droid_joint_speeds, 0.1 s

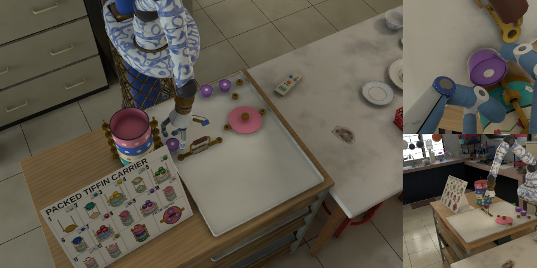R joints 4 37 -2 117 -29 23 94, 479 -94 46, 7 -22 -97, 30 -93 23, 64, tips 0 28 99, 40 23 148, -40 23 148. Torso joints 581. Base. Camera 1308 -420 1419, -49 25 -84, 46 89 -1

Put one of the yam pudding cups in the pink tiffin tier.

[-0.01, 0.10, -0.04, -0.03, -0.02, -0.07, 0.01, 0.59, 0.000, 0.001, 0.013, 0.000, 0.000, 0.000, 0.000, 0.000, 0.000, 0.000, 0.000, 0.000, 0.00]
